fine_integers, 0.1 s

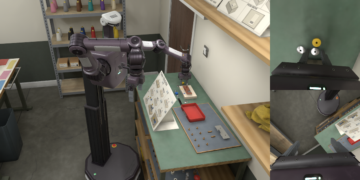R 396 -347 497, 0 0 -100, 0 100 0, 110. L 466 613 15, -1 0 -100, 87 50 -1, 40. Base. Camera 830 -1355 1238, -33 77 -55, 92 39 -1
39602,-34670,49684,-7,-31392,3,11000,46613,61342,1494,-15658,-27179,66,4001,0,0,0

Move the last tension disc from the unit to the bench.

39598,-34669,49693,-7,-31404,-13,11000,46668,61178,4620,-15483,-27293,58,4001,-3,-5,1
